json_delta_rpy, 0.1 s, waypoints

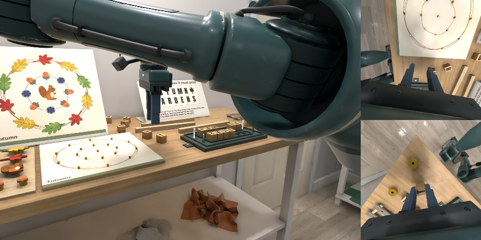R 385 -236 44, 1 -1 -100, -84 54 -1, 23. L 404 243 92, 1 1 -100, 99 -15 1, 32. Base. Camera -133 480 234, 83 -49 -25, -51 -86 2

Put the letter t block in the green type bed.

{"right": {"position": {"x": 2.2, "y": 14.4, "z": 17.6}, "rotation": {"roll": 0.3, "pitch": 0.3, "yaw": -0.3}, "grip": 0.00}, "left": {"position": {"x": -0.1, "y": -0.3, "z": -0.1}, "rotation": {"roll": -0.2, "pitch": 0.0, "yaw": -0.4}}, "base": {"forward": 0.1, "left": 0.0, "turn_left": 0.0}}
